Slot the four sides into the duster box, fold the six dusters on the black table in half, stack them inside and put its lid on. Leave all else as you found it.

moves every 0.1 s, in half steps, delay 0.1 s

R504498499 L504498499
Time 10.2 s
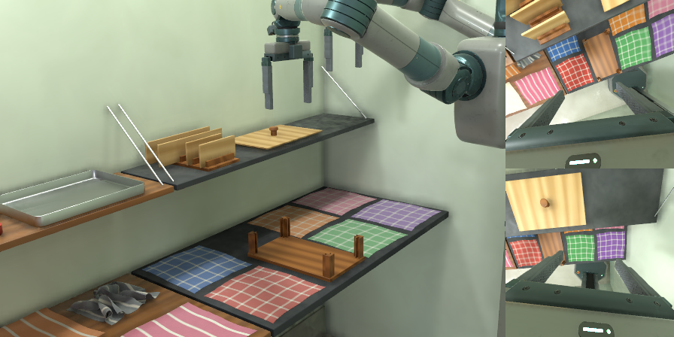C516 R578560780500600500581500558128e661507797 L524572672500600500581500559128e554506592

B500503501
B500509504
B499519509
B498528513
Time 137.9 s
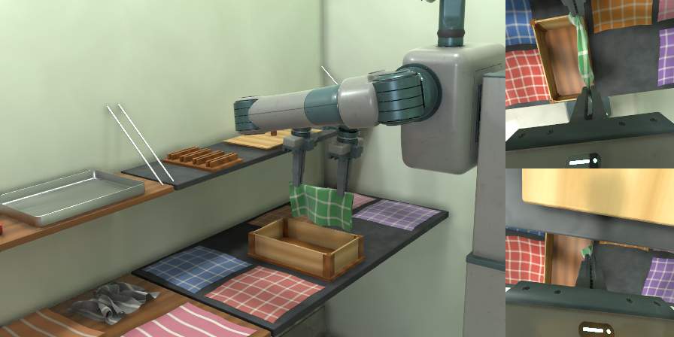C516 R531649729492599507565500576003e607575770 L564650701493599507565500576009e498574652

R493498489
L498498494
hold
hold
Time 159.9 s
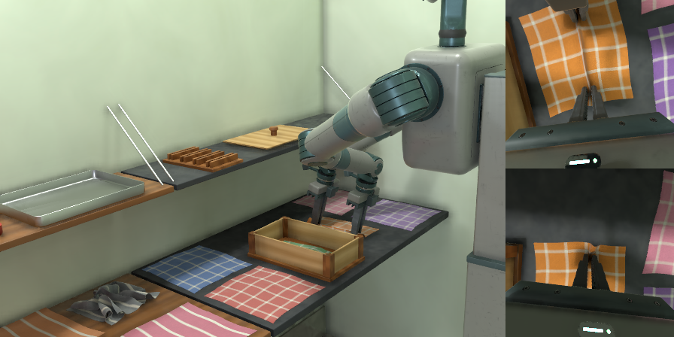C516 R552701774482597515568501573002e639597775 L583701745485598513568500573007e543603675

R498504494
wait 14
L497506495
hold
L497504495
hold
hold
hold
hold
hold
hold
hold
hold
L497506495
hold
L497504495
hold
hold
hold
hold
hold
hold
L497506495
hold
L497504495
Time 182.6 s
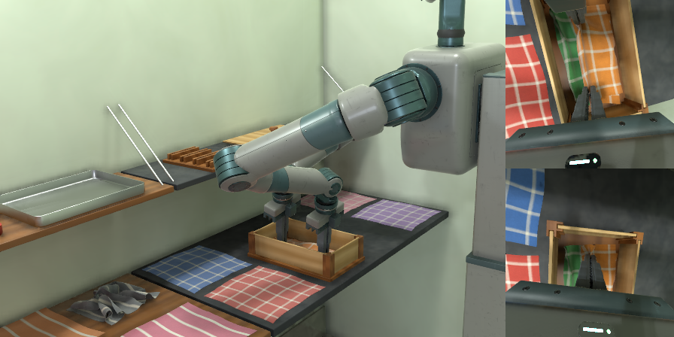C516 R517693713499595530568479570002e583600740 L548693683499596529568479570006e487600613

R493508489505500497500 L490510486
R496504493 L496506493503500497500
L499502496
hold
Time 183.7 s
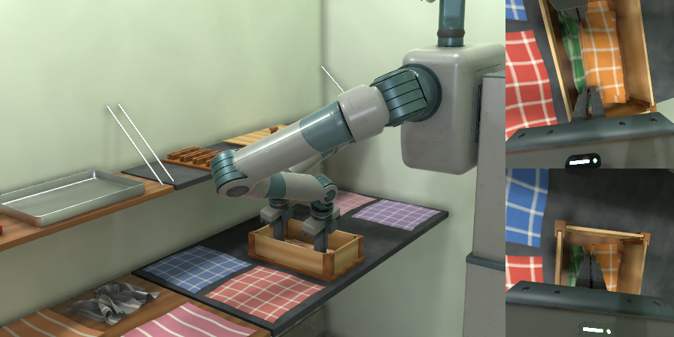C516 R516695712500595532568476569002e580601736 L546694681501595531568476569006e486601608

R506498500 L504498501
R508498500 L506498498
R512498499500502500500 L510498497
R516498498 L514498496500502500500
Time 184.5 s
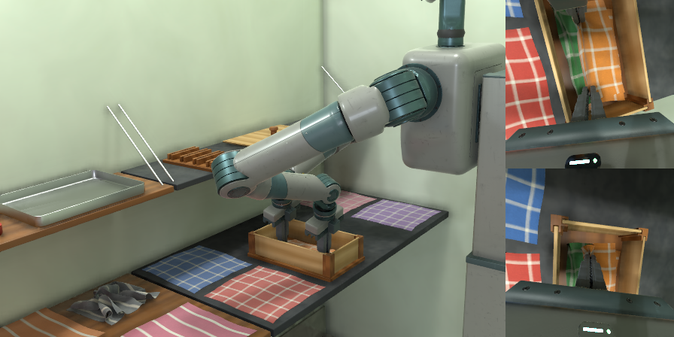C516 R519694711501594533569475568002e581601738 L549694681502595532569476569006e487602609

hold
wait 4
R504498501
hold
hold
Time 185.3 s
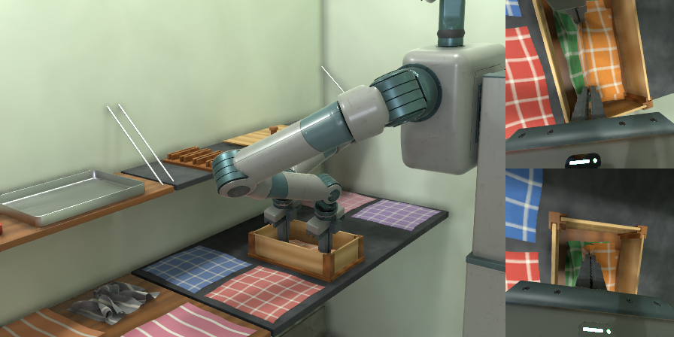C516 R520694711502594533569475568002e582601738 L550694681502595532569476568006e487602609

hold
R502498501500500500518 L502498499500500500513
hold
hold
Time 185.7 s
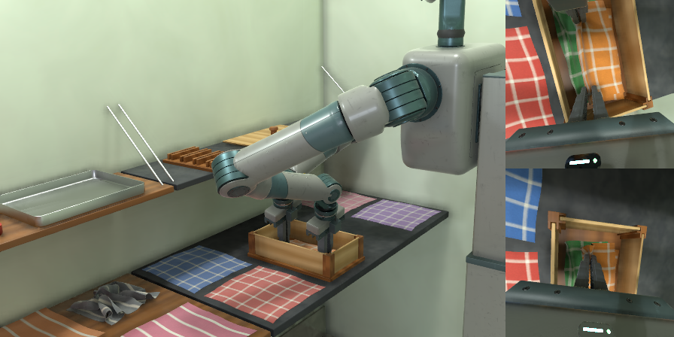C516 R520694711502594533569475568020e582601738 L550694681502595532569476568019e487602609

hold
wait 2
R503486495 L503488495
R502472491 L502474491
R502454485499500502500 L502456485
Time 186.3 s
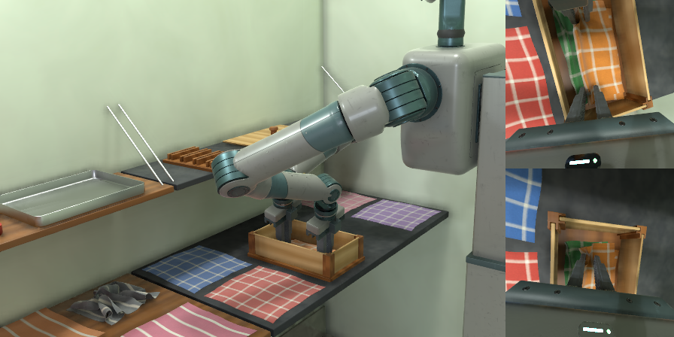C516 R520694711502594533569475568020e582600738 L550693680502595532569476568019e486601609

R501442481499500502503 L501442481499500502504
R501434479496500501500 L500434477495498503500e483460505
R501430479494502502505 L499430480491498504509e484452517
R500432484490502503500 L499434480486496504500e487450528
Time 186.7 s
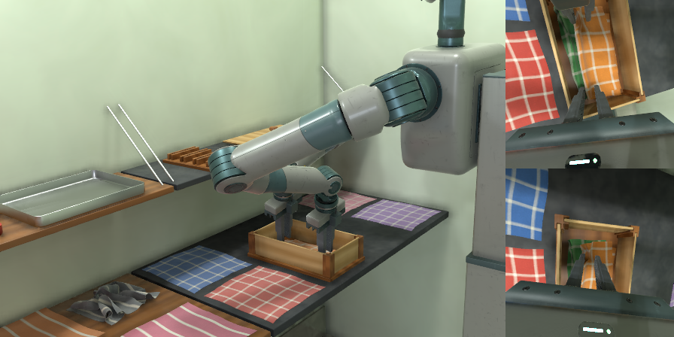C516 R520685708501595532569476569029e581596740 L549685677501595531569477569029e484596608

R500436485488502503500 L500438484485494504500e491452536
R503450489488502503500 L500450485485494506500e495462536
R502460493490502503500 L501462487487496505500e498468533
R503476495
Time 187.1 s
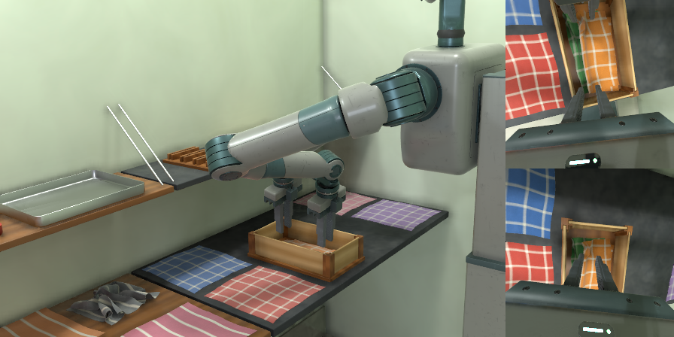C516 R519676706500596526570481569028e582592744 L549676675498597523567484572028e483590613

R501486498496500501500 L503488495
hold
hold
hold
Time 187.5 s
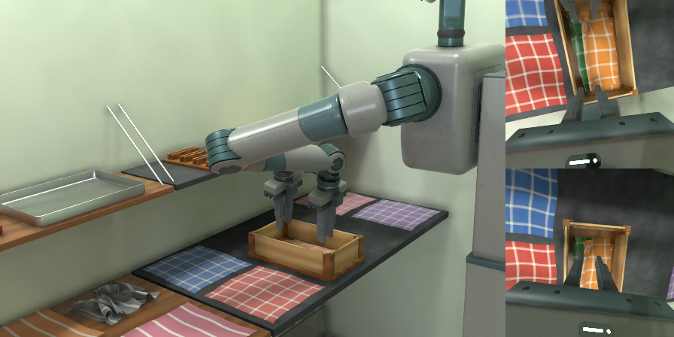C516 R519674706499597524570483569028e582591745 L549674674497598521567486573028e483588615

R520496513499506502509
R539494529497514505523
R565490551496522509500
R584488567497530511513e590510576
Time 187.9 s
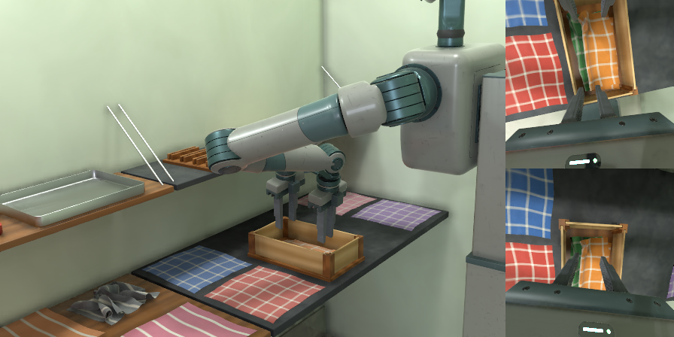C516 R523673709498597523574486565051e587592750 L549674674497598521567486573028e483588615

R596486576495534514500
R601488579495536512511
R599490577499538511500
R598496574500542508508
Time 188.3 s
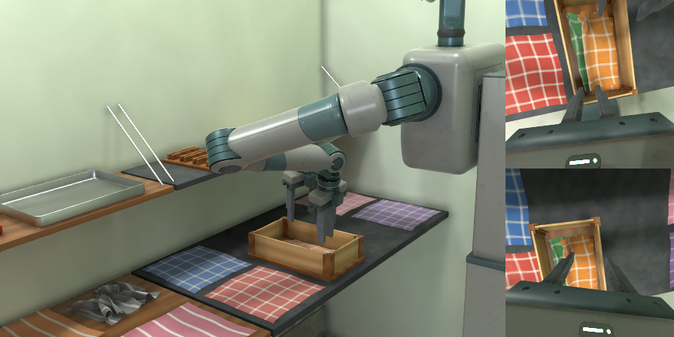C516 R538671722496598521586493551075e604593763 L549674674497598521567487573028e483588615

R595502570506544507500
R594508566507546504508
R593510564509548504500
R593512562509548504509
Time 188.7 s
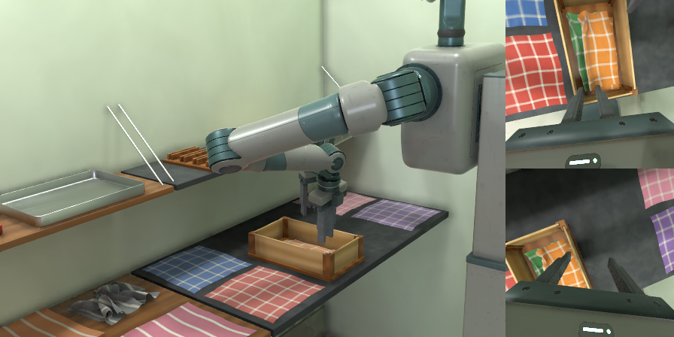C516 R552672732498597525596495528091e618594770 L549674674497598521567487573028e483588615

R595512562511548503500
R594514560511548503508
R594514560511548501500
R594514560511548501508
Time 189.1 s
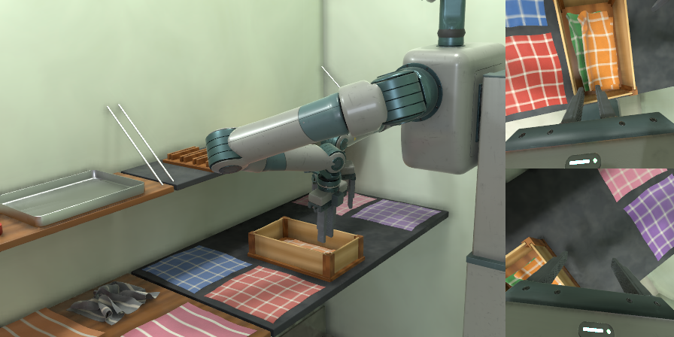C516 R567675742503595530600496502108e631596773 L549674674497598521567487573028e483588615

R592512560511548501500
R594514560511548503507
R592516560511546503500
R595520562509546502503
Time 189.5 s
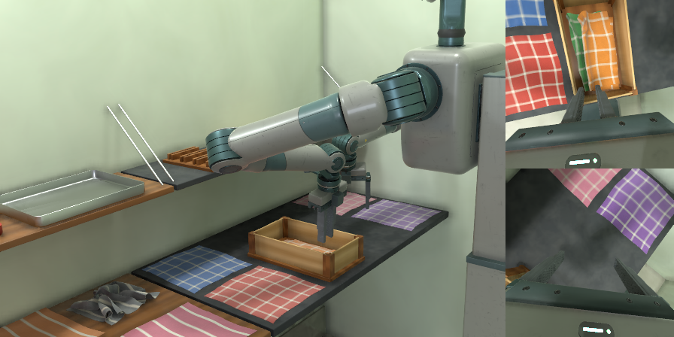C516 R581677752510594534597498476123e643596776 L549674674497598521567487573028e483588615

R593528564508544500500
R595536570510542497500
R594546573510538497500
R595552576509536496500
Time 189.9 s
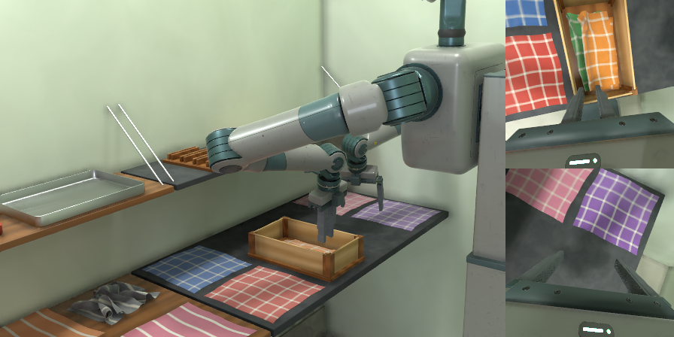C516 R595683763518592535589500455126e656597777 L549674674497598521567487573028e483588615

R596554576509534496500
R594556575509534496500
R586558568507528496500
R574558561505520497500
